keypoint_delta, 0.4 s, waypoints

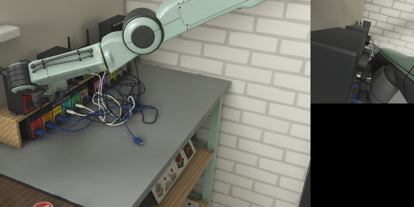R -346 582 1122, -24 89 39, 54 -21 82, 0, tips 19 44 129, 24 66 133, 8 54 76, -14 51 68. Base. Camera 707, 1 46 89, 100 -2 0

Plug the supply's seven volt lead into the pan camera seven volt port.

R496498504497501496502499504t500499500i500500500m500500500r500500501 B500500500
